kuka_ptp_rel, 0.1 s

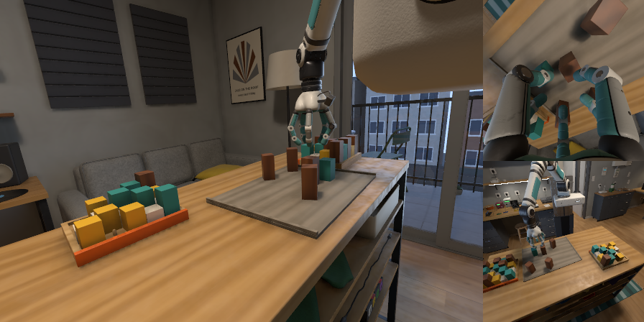R joints 31 48 86 1 46 -44, 584 -306 147, 0 1 -100, 98 21 1, 62, tips 0 -39 147, 37 -12 146, 23 32 147, -23 31 146, -37 -12 147. Torso joints 830. Base. Camera 122 285 257, 81 -55 -22, -58 -81 -8

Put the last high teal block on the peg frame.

PTP_REL {A1 1.60, A2 1.94, A3 -1.73, A4 0.00, A5 -0.21, A6 -1.60}
GRIP(61.8)
